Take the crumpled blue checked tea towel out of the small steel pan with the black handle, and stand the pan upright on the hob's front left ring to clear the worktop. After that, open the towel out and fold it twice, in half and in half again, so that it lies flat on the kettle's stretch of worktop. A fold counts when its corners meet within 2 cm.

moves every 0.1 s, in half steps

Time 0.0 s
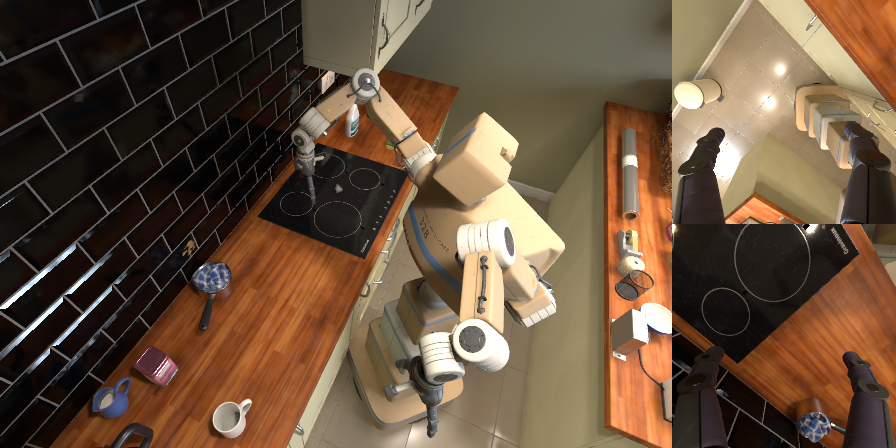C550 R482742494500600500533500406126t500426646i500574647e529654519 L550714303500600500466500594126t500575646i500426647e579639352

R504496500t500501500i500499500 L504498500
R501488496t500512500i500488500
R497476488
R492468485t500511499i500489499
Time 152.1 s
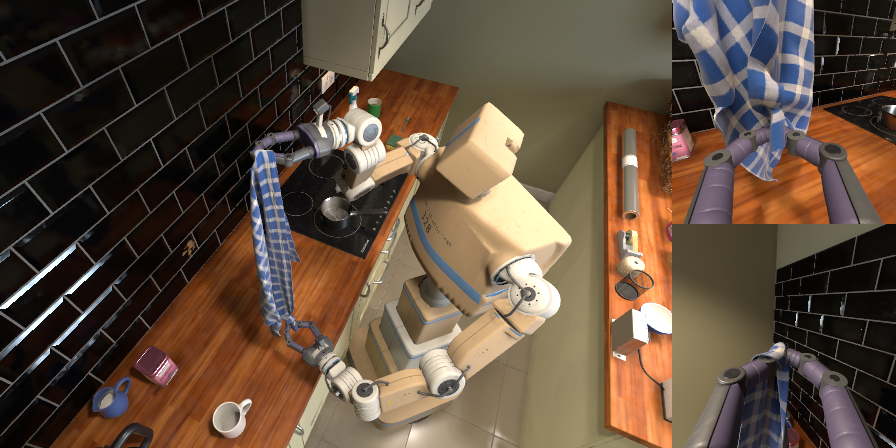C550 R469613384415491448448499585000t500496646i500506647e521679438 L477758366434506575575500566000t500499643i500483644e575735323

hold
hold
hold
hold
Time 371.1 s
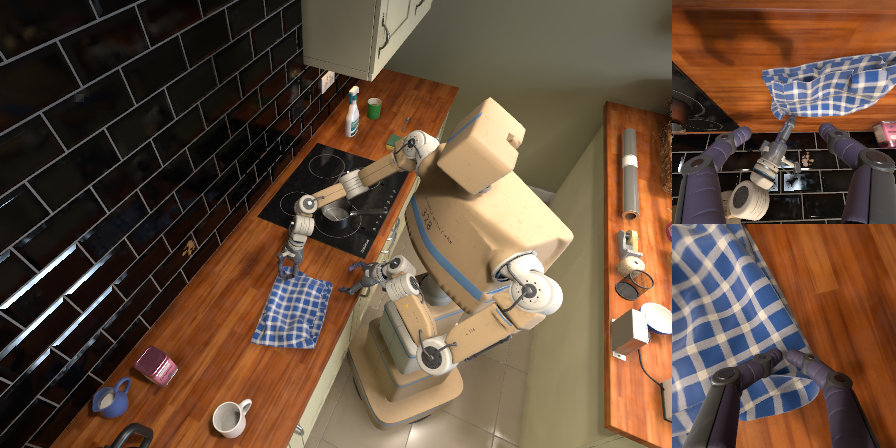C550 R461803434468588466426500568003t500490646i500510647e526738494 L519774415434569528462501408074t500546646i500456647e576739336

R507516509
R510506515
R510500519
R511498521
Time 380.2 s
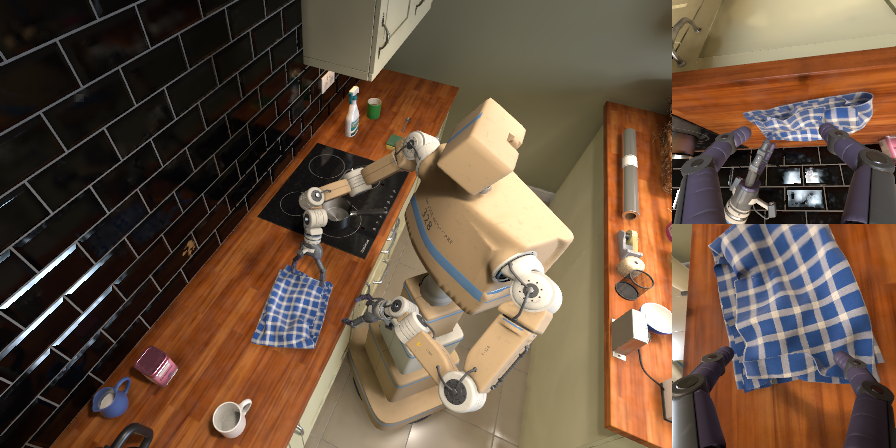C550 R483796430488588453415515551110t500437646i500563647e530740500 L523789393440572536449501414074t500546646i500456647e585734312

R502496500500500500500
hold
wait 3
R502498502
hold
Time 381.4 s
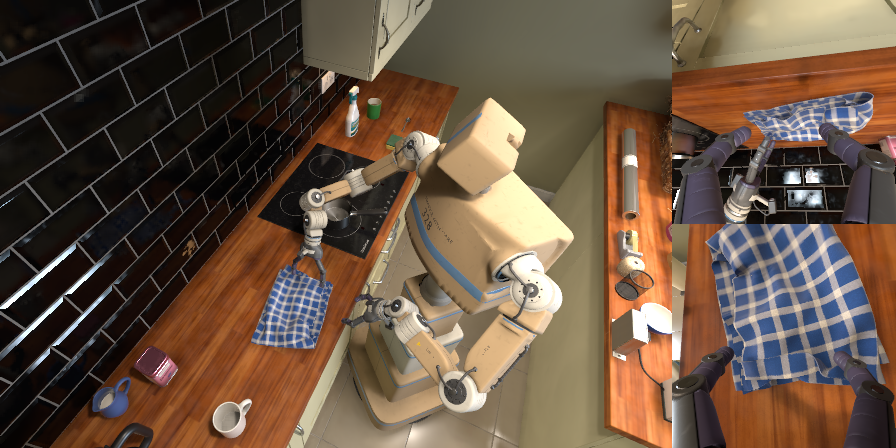C550 R484799430488588453415515551110t500437646i500563647e531741499 L523789393440572536449501414074t500546646i500456647e585734312

R507526493
R511520493
R517512492
R523504493
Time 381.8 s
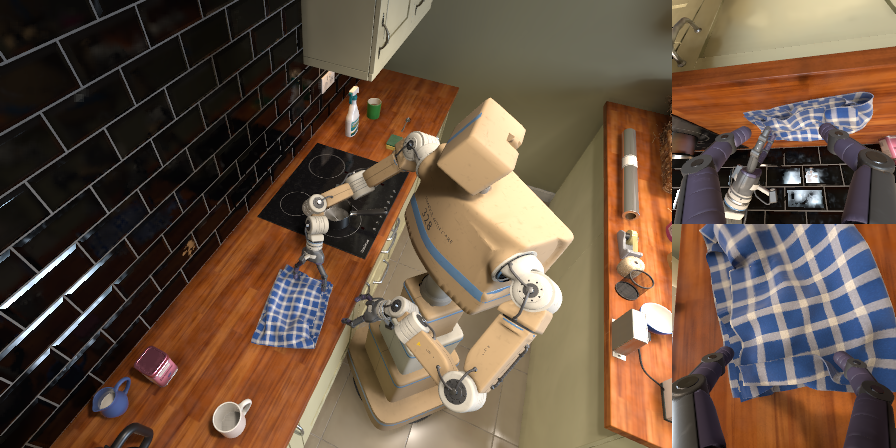C550 R485804428488588453415515551110t500437646i500563647e533743498 L523789393440572536449501414074t500546646i500456647e585734312

R525500493
R524498495
R523496493
R524496495
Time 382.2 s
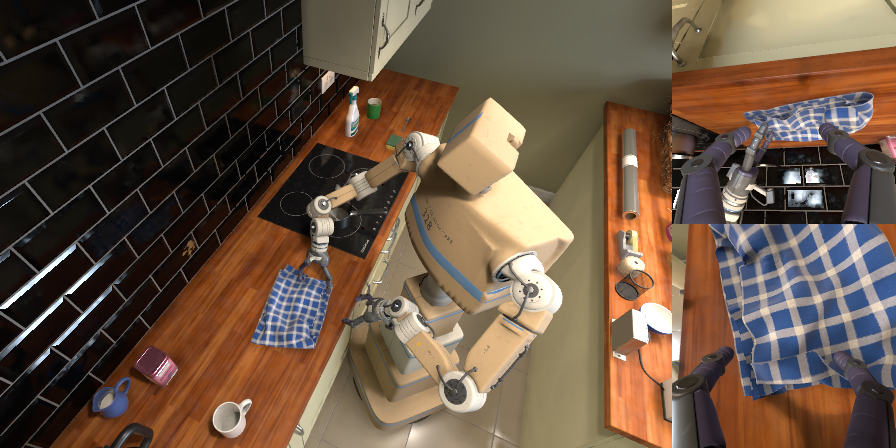C550 R490804427487588453415515551110t500437646i500563647e535745499 L523789393440572536449501414074t500546646i500456647e585734312

R526496495
R526496495
R526494495
R524496497
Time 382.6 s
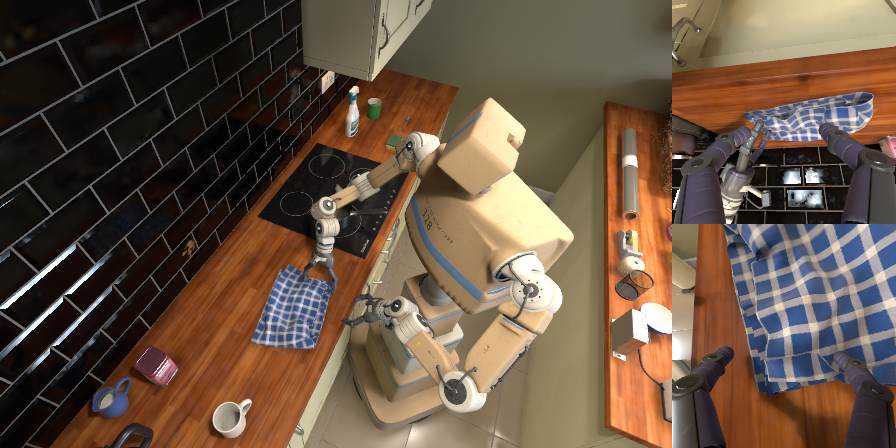C550 R495804426487588453415515551110t500437646i500563647e538746500 L523789393440572536449501414074t500546646i500456647e585734312

R524496497
R526496497
R524496495
R516496496
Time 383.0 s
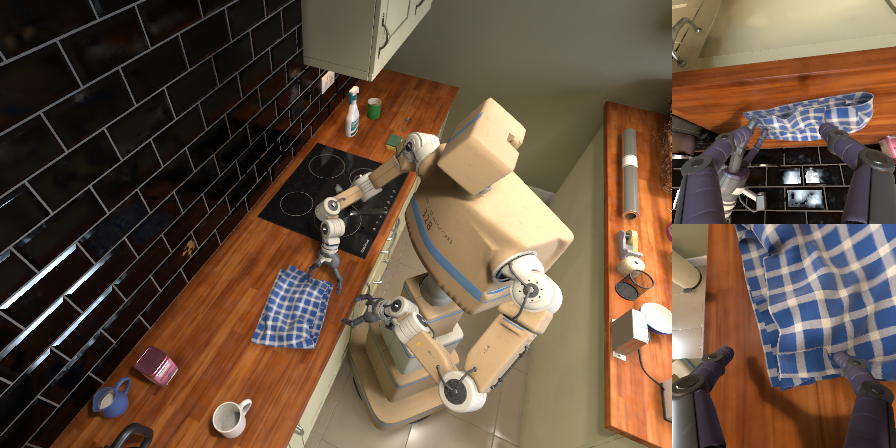C550 R499803425487588453415515551110t500437646i500563647e540747501 L523789393440572536449501414074t500546646i500456647e585734312

hold
hold
hold
R498486502
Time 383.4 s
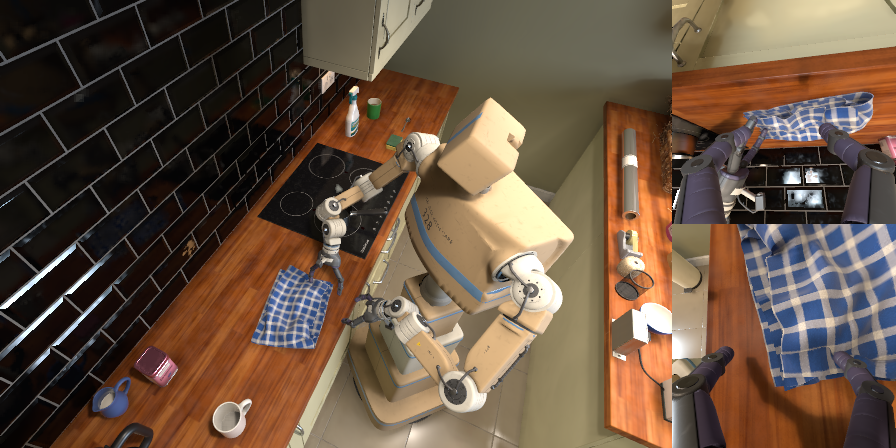C550 R500803425488588453415515551110t500437646i500563647e541748501 L523789393440572536449501414074t500546646i500456647e585734312

R497474504
R493470505e474484503
R489472507e470478506
R479474511e467474508
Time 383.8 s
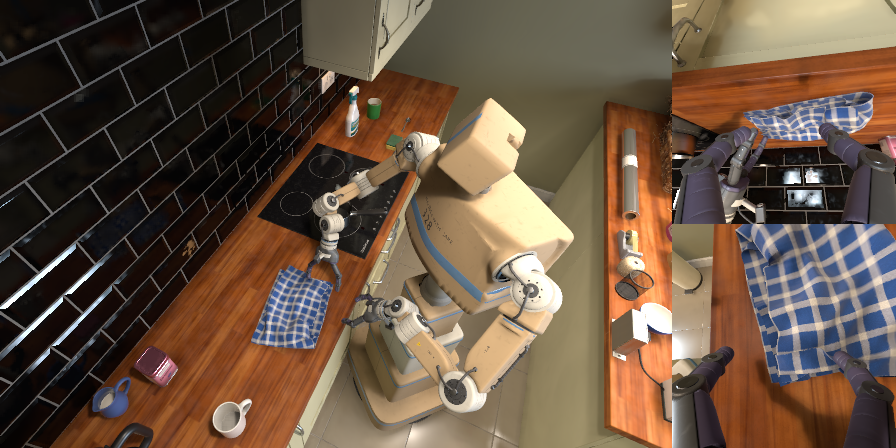C550 R497798426487588453415515551110t500437646i500563647e537745502 L523789393440572536449501414074t500546646i500456647e585734312

R473478511e470476504
R467480512e472478501
R467482512e472474501
R467484512e470472506
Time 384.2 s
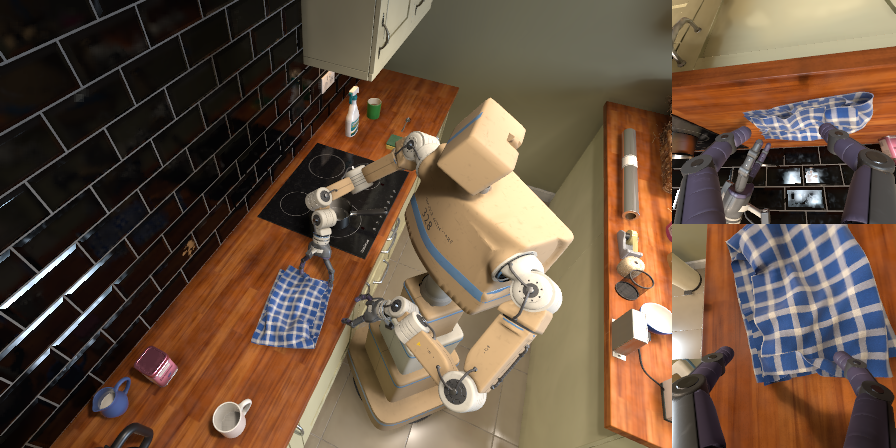C550 R490794429488588453415515551110t500437646i500563647e531740503 L523789393440572536449501414074t500546646i500456647e585734312

R471484512e474476503
R483488506
hold
hold
hold
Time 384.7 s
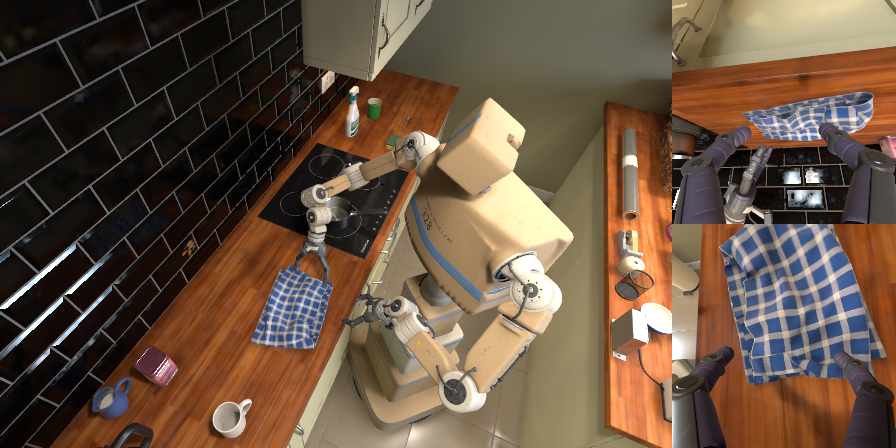C550 R487793430488588453415515551110t500437646i500563647e528737504 L523789393440572536449501414074t500546646i500456647e585734312

R510510485
R519522471
R522528467
R521526473
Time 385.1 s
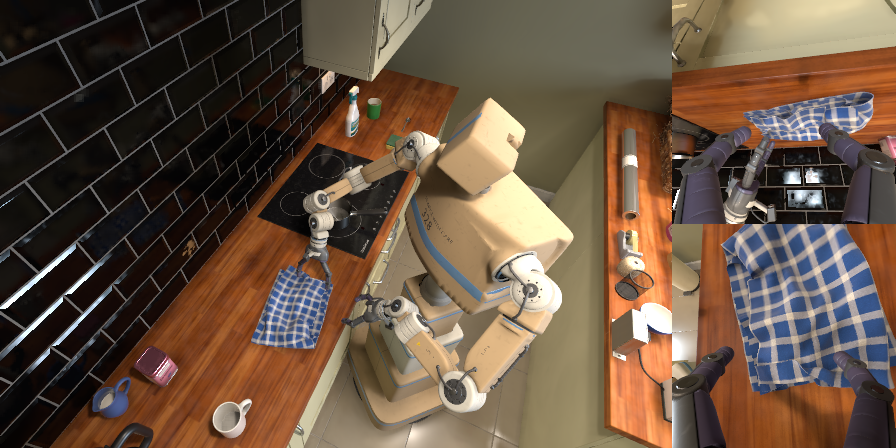C550 R489797425488588453415515551110t500437646i500563647e529739501 L523789393440572536449501414074t500546646i500456647e585734312

R514524484
R511524495
R514520500
R516512502
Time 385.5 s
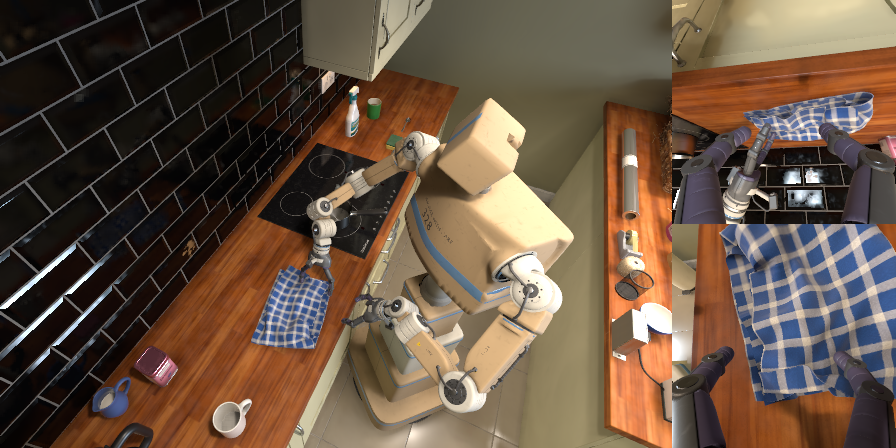C550 R492802423488588454415515551110t500437646i500563647e532742500 L523789393440572536449501414074t500546646i500456647e585734312

R516506502
R518502502
R520498502
R520498502
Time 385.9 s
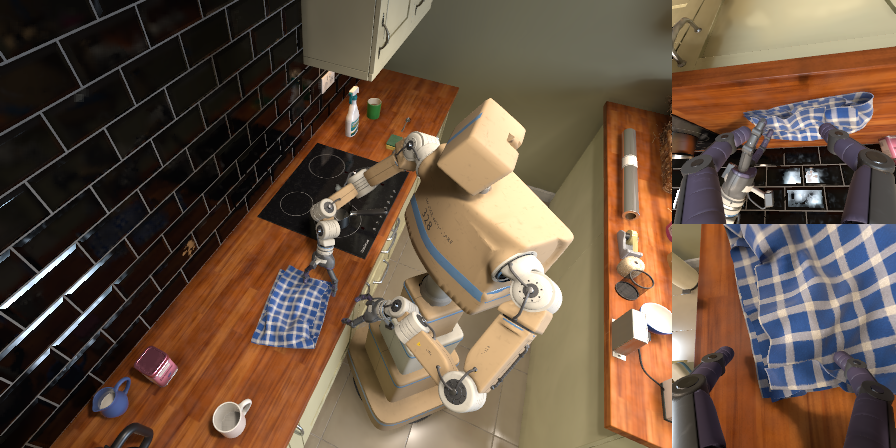C550 R495804424488588453415515551110t500437646i500563647e534743501 L523789393440572536449501414074t500546646i500456647e585734312

R520498502
R520498500
R520498500
R520498498
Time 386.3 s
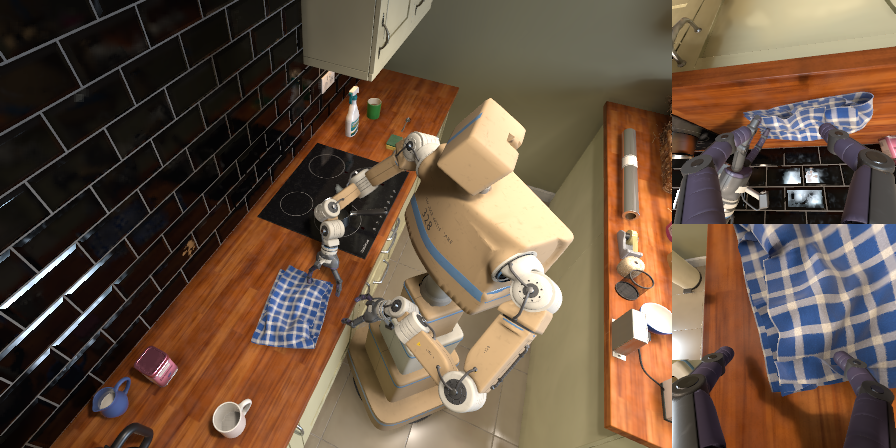C550 R499804424487588453415515551110t500437646i500563647e536744503 L523789393440572536449501414074t500546646i500456647e585734312

R520496498
R520496498
R520498498
R520498498
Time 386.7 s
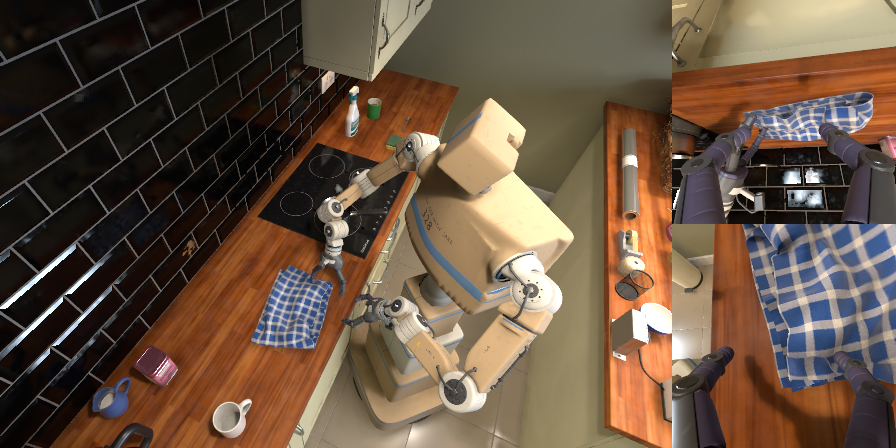C550 R502804423487588453415515551110t500437646i500563647e538745503 L523789393440572536449501414074t500546646i500456647e585734312

R520498496
R520498496
R520498496
R520498498
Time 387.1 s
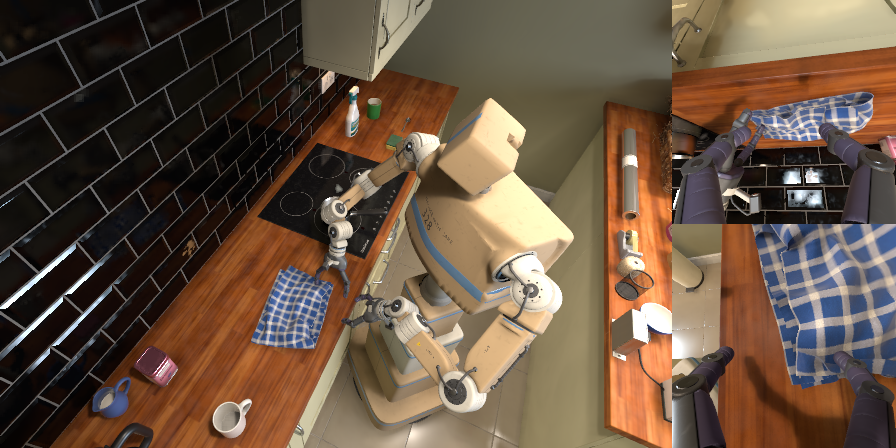C550 R506804423488588453415515551110t500437646i500563647e540746504 L523789393440572536449501414074t500546646i500456647e585734312

hold
R506498499
hold
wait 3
R510496499
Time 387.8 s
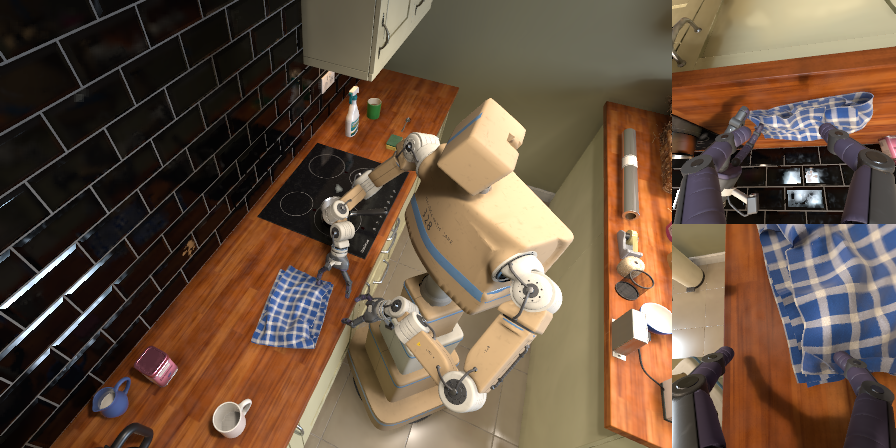C550 R507804422488588453415515551110t500437646i500563647e540747504 L523789393440572536449501414074t500546646i500456647e585734312

R518496496
R522498495
R520498496
R520498498
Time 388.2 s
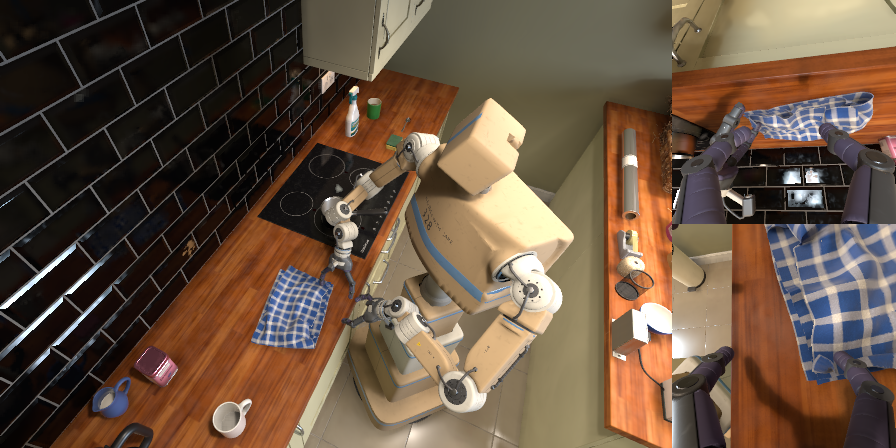C550 R511804422488588453415515551110t500437646i500563647e542748504 L523789393440572536449501414074t500546646i500456647e585734312

R520498498
R520496498
R520496502
R519494506
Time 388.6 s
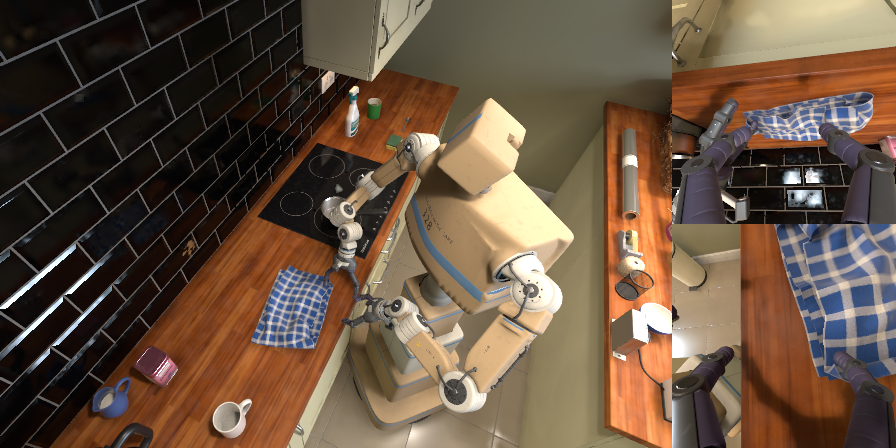C550 R515804421488588453415515551110t500437646i500563647e544748504 L523789393440572536449501414074t500546646i500456647e585734312

R515494510
R514494512
R514494514
R512492515
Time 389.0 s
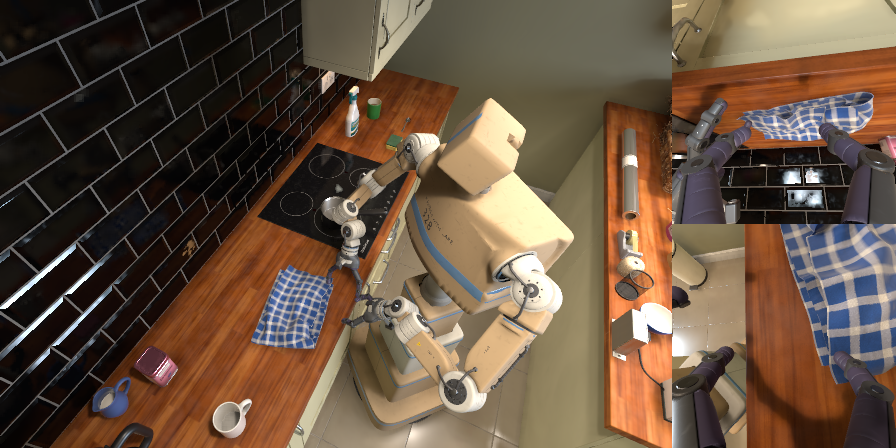C550 R517803424487588453415515551110t500437646i500563647e545748507 L523789393440572536449501414074t500546646i500456647e585734312

R510494515
hold
hold
hold
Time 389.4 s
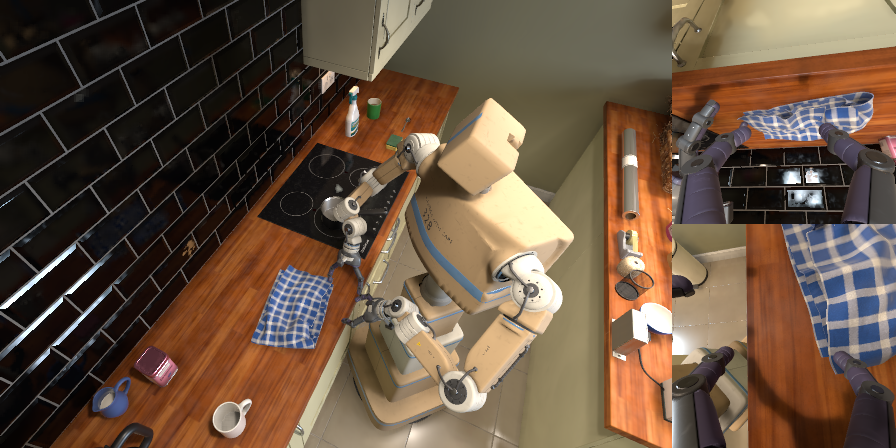C550 R518803426488588453415515551110t500437646i500563647e546748509 L523789393440572536449501414074t500546646i500456647e585734312

R505486507
R508476517
R511480527
R514492531
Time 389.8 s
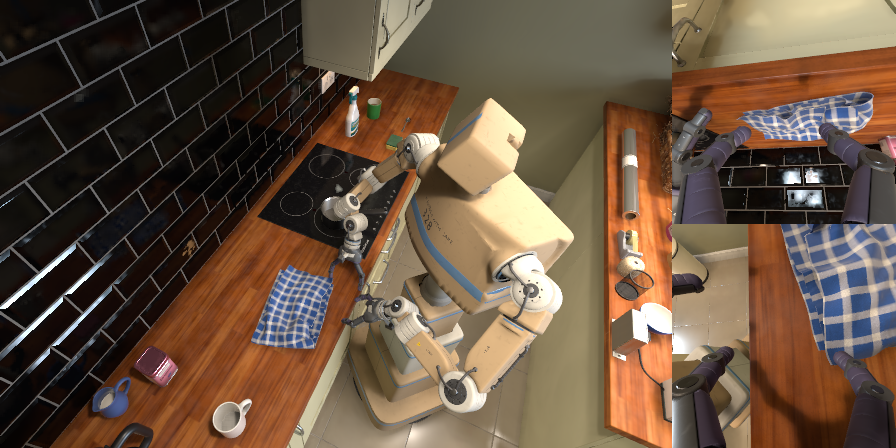C550 R519800429487588453415515551110t500437646i500563647e546747512 L523789393440572536449501414074t500546646i500456647e585734312

R514502529
R513510523
R507514511
R504516501
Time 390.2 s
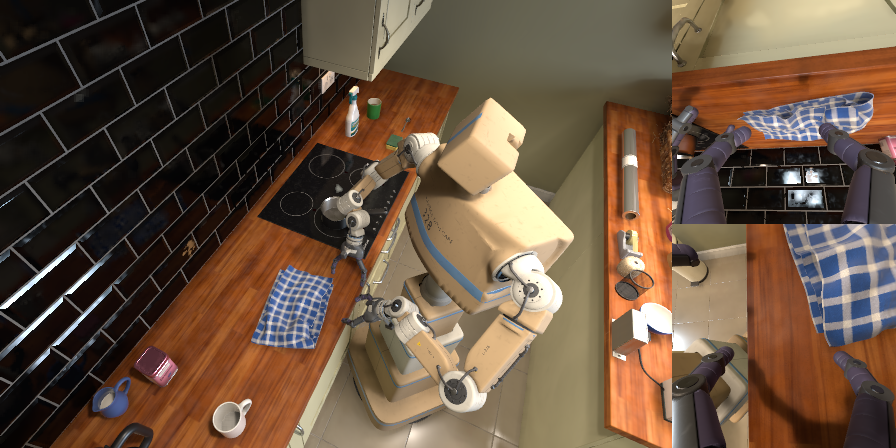C550 R521802433488588453415515551110t500437646i500563647e549746517 L523789393440572536449501414074t500546646i500456647e585734312

R502510498
hold
hold
hold
R501498494
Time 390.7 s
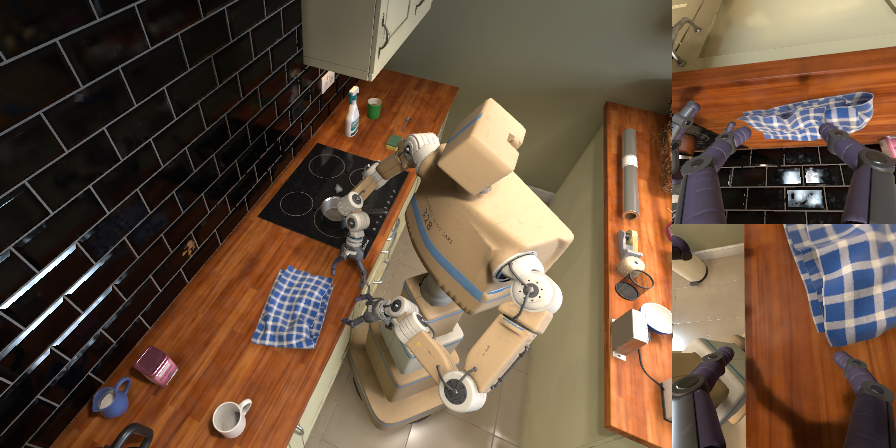C550 R521803433488588453415515551110t500437646i500563647e550746517 L523789393440572536449501414074t500546646i500456647e585734312

R501498488
R500500486
R500500486
R498500486
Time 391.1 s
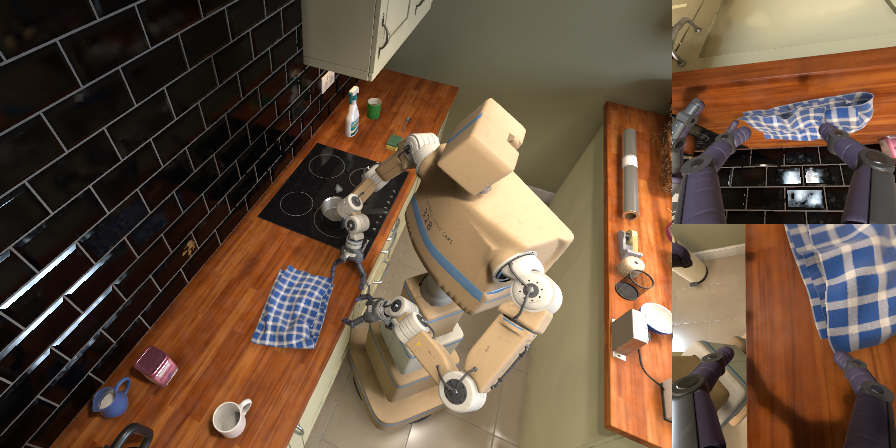C550 R521804430488588453415515551110t500437646i500563647e549747514 L523789393440572536449501414074t500546646i500456647e585734312

R498500486
R497500488
R497500490
R499498492
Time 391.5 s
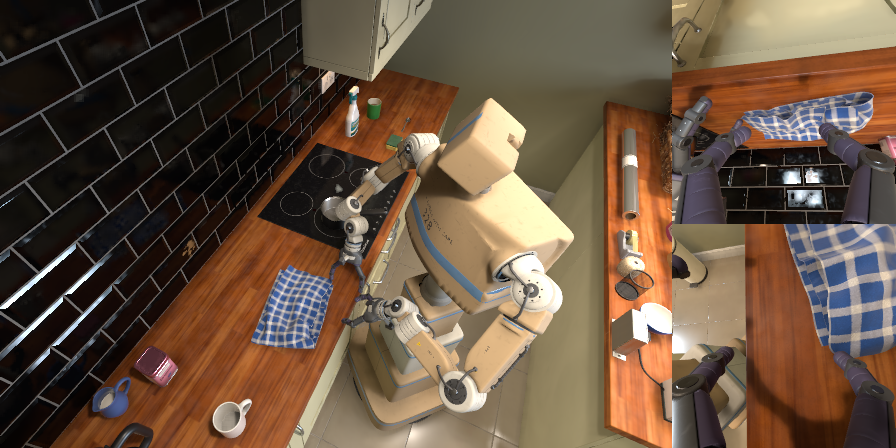C550 R520804428488588453415515551110t500437646i500563647e548748511 L523789393440572536449501414074t500546646i500456647e585734312

hold
hold
hold
R502484504 L490498481500492498500t500488500i500511500
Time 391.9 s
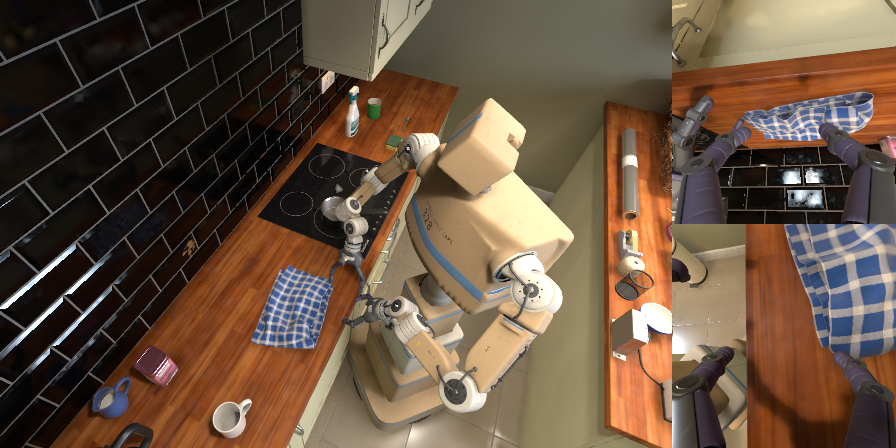C550 R520804427488588453415515551110t500437646i500563647e548748511 L523789393440572536449501414074t500546646i500456647e585734312

R499470506 L477498461500486496500
R483464506 L465496448500484496500t500489500i500505500
R464470504 L459496449500484496500t500494499i500511499
R446478505 L456496453498484496500t500499500i500501500
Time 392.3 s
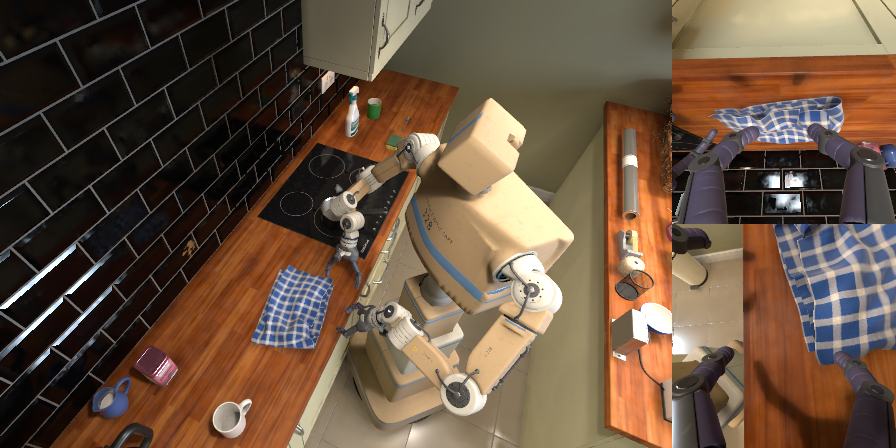C550 R514798429487588453415515551110t500437646i500563647e544746511 L515789382439574529459502409049t500533646i500467646e585732310

R434480506 L454494457498484496500t500492498i500514497e478482503
R430482507 L453492459498484496500t500501500i500499500
R432484504 L455492459498486496500t500501500
R442486503 L461494464500488496500
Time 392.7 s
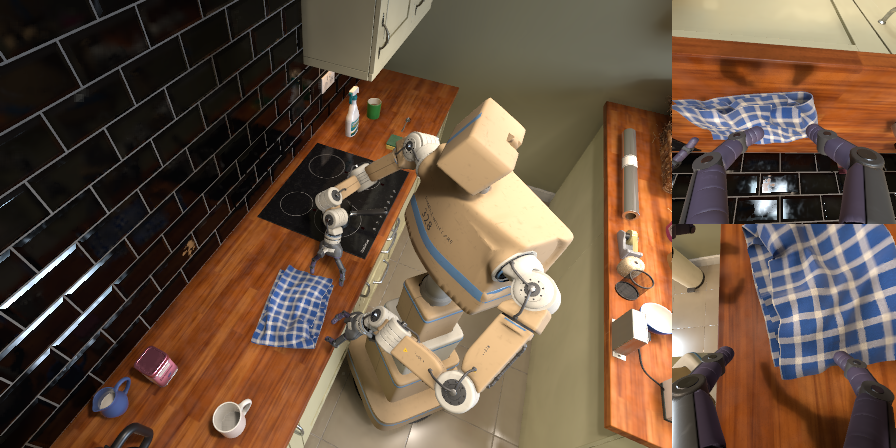C550 R500795430488588453415515551110t500437646i500563647e536742508 L505789374438576521469501405047t500533646i500469646e581729311

R456488503 L470494471500490498500
R476492503 L484496484
R494494501 L497496494498498500500
R502496500
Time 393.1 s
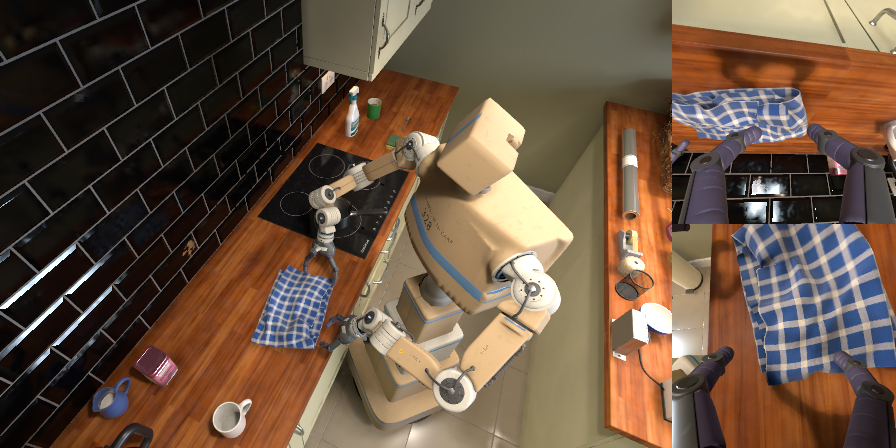C550 R495794430488588453415515551110t500437646i500563647e532740507 L502788371438576518473501404049t500533646i500468646e579728311

hold
L498500500t500495500i500505500
L479502507t500489500i500511500
L460506515t500489500i500512500
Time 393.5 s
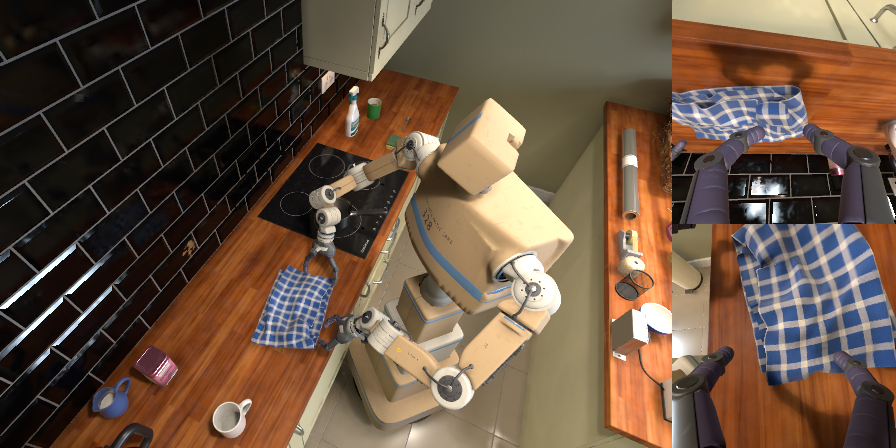C550 R495794430488588453415515551110t500437646i500563647e532740507 L498789372438576519473501404036t500526646i500474646e578728313

L444508519t500498500i500503500
L438508522498498500500t500490497i500515495
L434508522t500498499i500504499
L438508522t500488497i500517495
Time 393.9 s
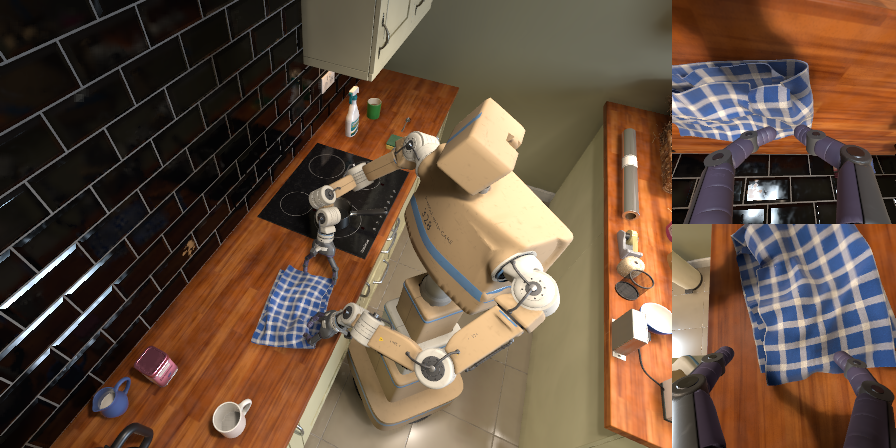C550 R495794430488588453415515551110t500437646i500563647e532740507 L485792376438577517473500404018t500519644i500484644e570727323

L444512517t500501502i500497503
L453516514t500495499i500507498
L473520507t500504502i500492503
L488524503
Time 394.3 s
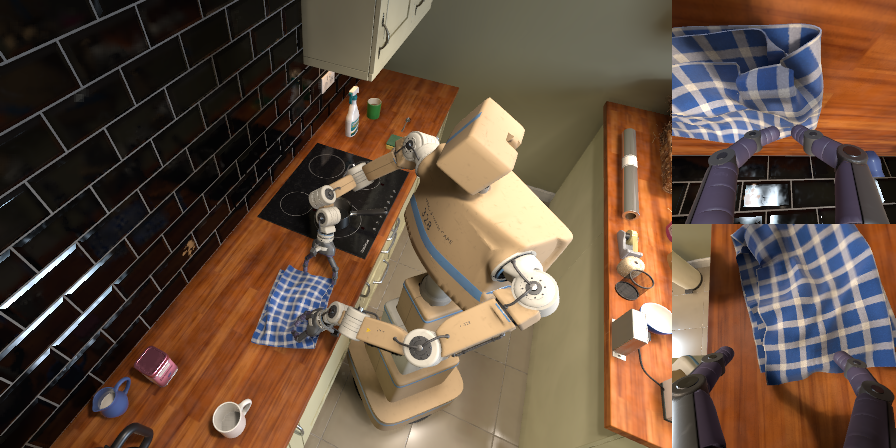C550 R495794431488588453415515551110t500437646i500563647e532740507 L476796379438577517473500404014t500517645i500486645e564725335

L500526498
L501522496
L505518495
L507518495
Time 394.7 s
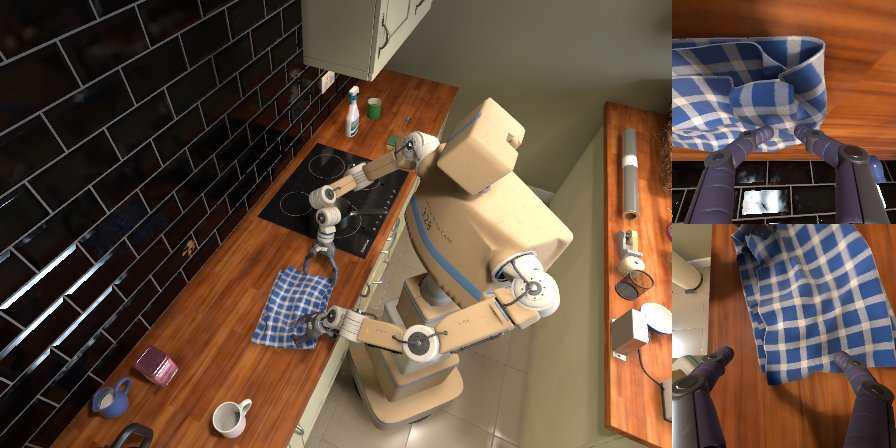C550 R495794430488588453415515551110t500437646i500563647e532740507 L476801379438577517473500404021t500519646i500481646e564727338

L509514495
L509512493
L509510491
L511510491
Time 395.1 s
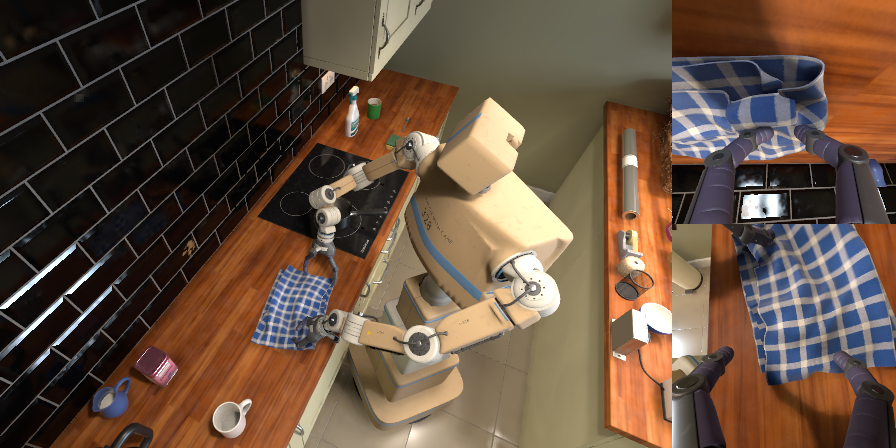C550 R495794431488588453415515551110t500437646i500563647e532740507 L477804377438577517473500404021t500519646i500481646e565728338

L513508488
L513506488
L513504488
L511504489
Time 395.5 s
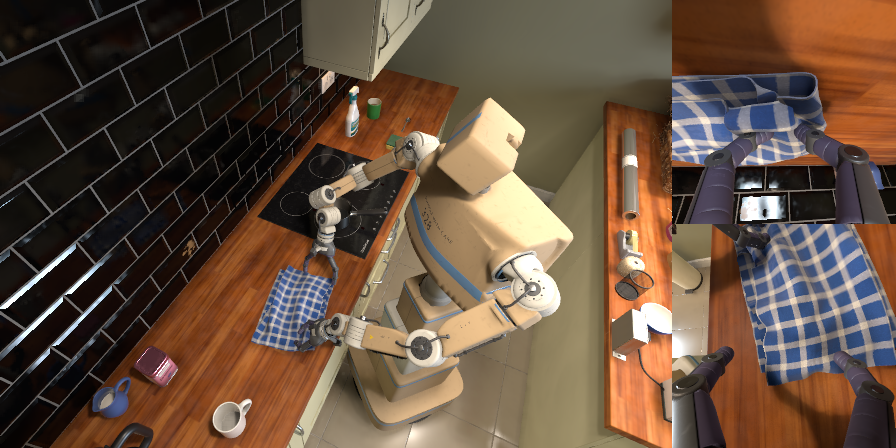C550 R495794430488588453415515551110t500437646i500563647e532740507 L479806375438577517473500404021t500519646i500481646e567730336

L509502491
hold
hold
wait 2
L501496494
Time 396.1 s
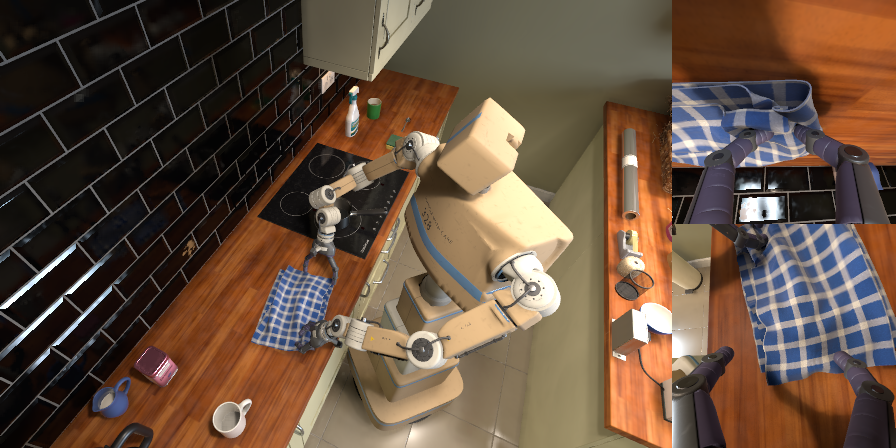C550 R495794431488588453415515551110t500437646i500563647e532740507 L479807374438577517473500404021t500519646i500481646e567730335

L501494488
L498494484
L498496484
L498496484
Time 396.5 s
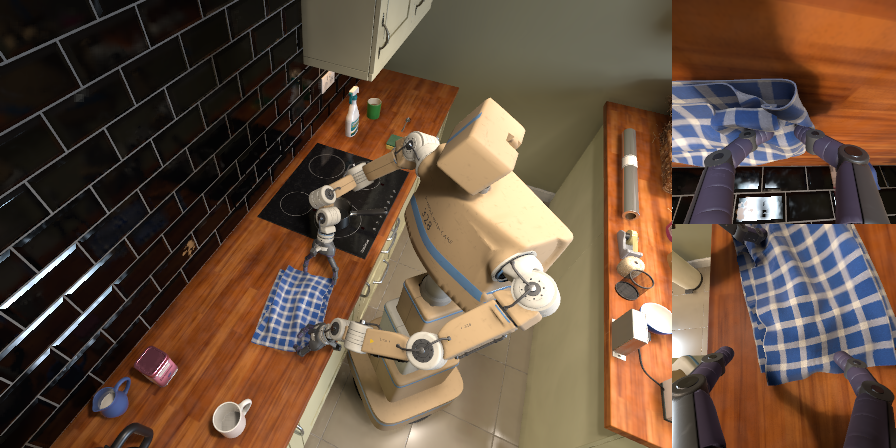C550 R495794430488588453415515551110t500437646i500563647e532740507 L478807372438577517474500404021t500519646i500481646e567729335

L500496484
L500496484
L500496484
hold
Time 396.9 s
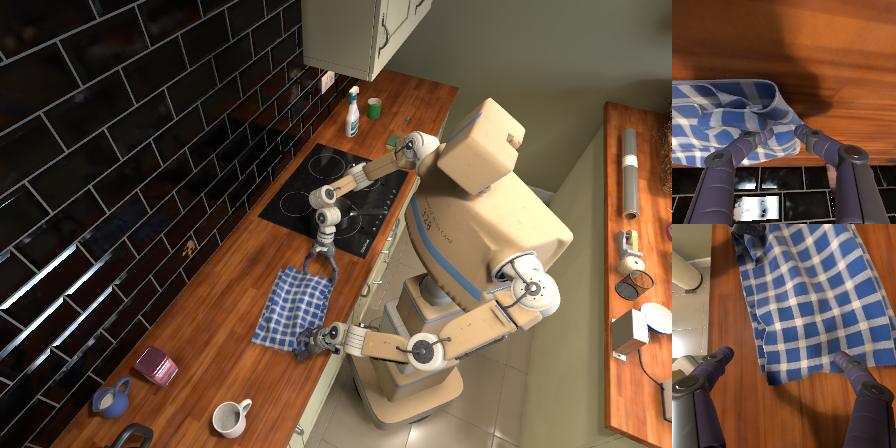C550 R495794430488588453415515551110t500437646i500563647e532740507 L477806369438577517473500404021t500519646i500481646e567729334

hold
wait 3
L506496497
hold
hold
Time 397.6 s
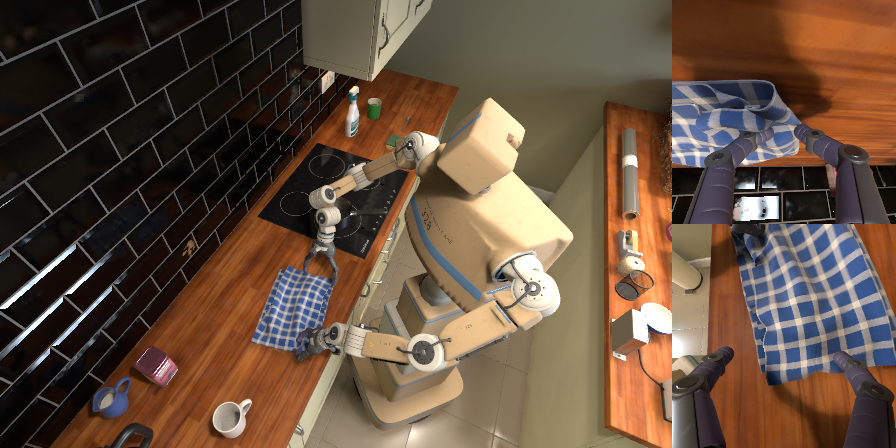C550 R495794431488588453415515551110t500437646i500563647e532740507 L477806368438577517473500404021t500519646i500481646e567729333

hold
R498496502 L508478501t500510500i500490500
R495496505 L512458501
R493494505 L516450500
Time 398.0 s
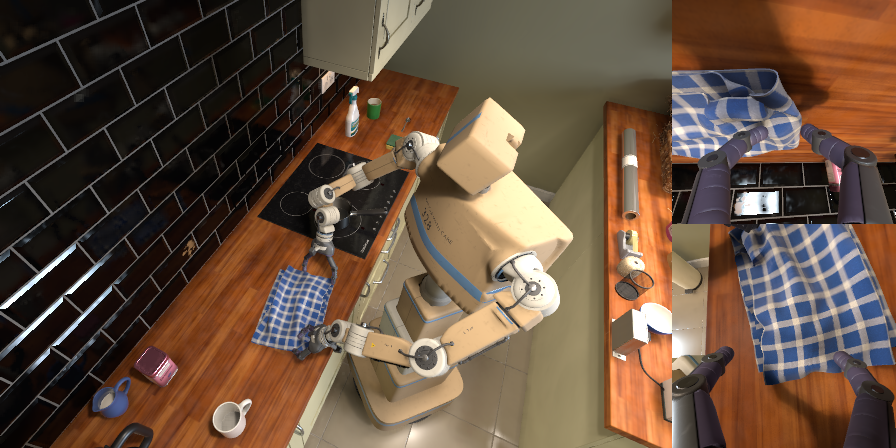C550 R494794431488588453415515551110t500437646i500563647e532739507 L479801369438577517474500404037t500528646i500474646e568728330

R493494507 L521450505
R489494509 L532454518e505488473
R486494514 L544458533e507492477
R484494516 L556466545
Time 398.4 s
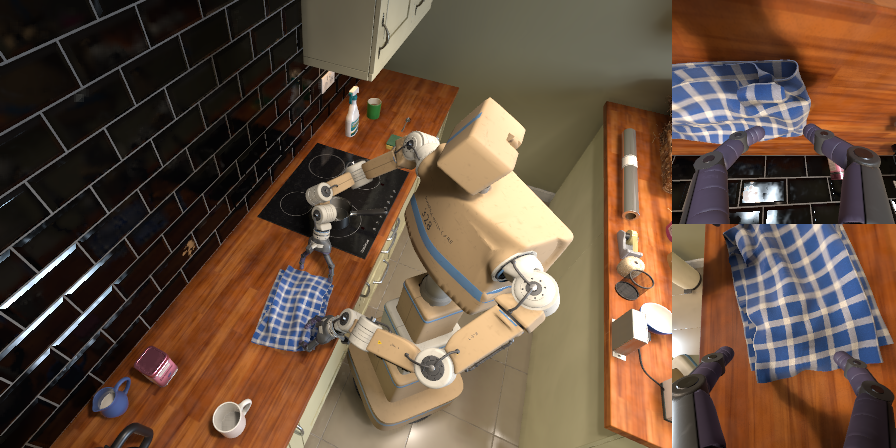C550 R491793434488588453415515551110t500437646i500563647e531738508 L486793373438577517474500404041t500529646i500471646e570726323

R482494518 L563470557
R482494516 L564476563
R482494516 L559482567
R483496512 L551494568500500502500
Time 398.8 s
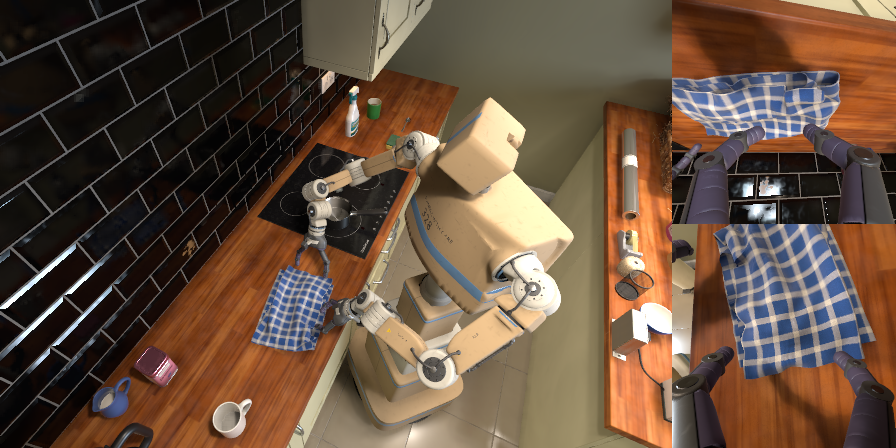C550 R486793437488588453415515551110t500437646i500563647e530736509 L498788387438576517474500404041t500529646i500471646e572729324

R485496512 L545500569500500504500
R485496510 L543504569
R487496510 L541504568502500502500
R489496507 L535504556502500502500
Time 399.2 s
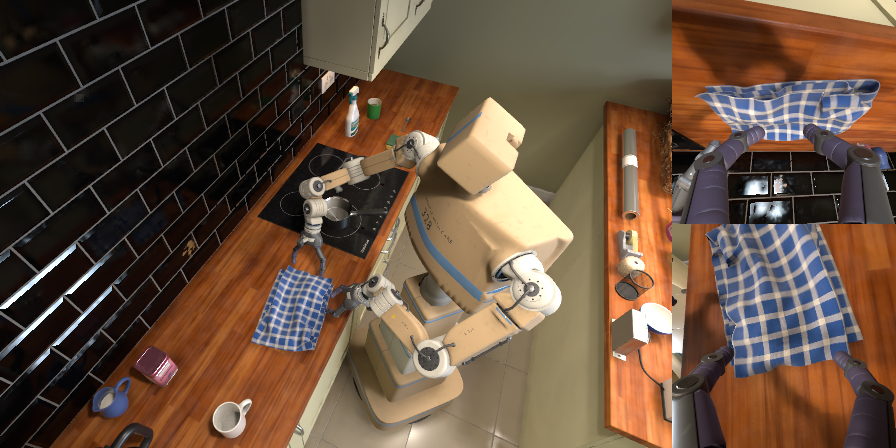C550 R483793440488588453415515551110t500437646i500563647e529735510 L506790401436575518474500403041t500529646i500471646e572733331

R493496505 L525502539500500504500
L514500518
L507498505
hold
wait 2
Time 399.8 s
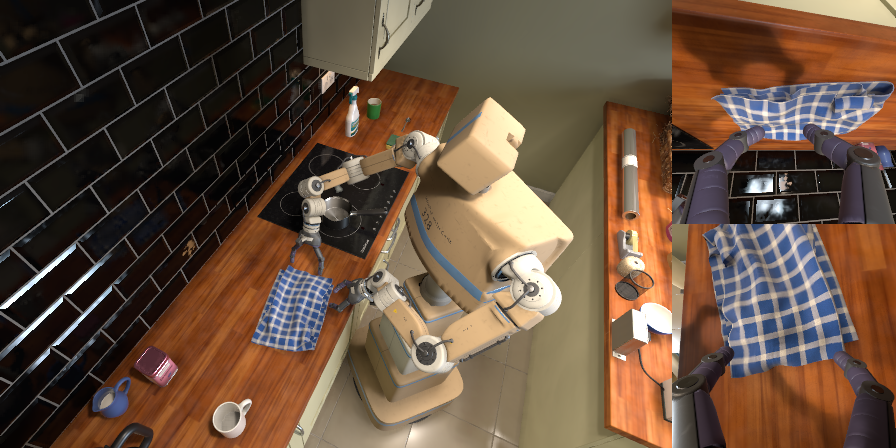C550 R482793440488588453415515551110t500437646i500563647e528734510 L508790405435574517474500403041t500529646i500471646e572734334

hold
L502498498
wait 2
L502498500
hold
L502500502502500500500t500496500i500505500
L503514508508500499500
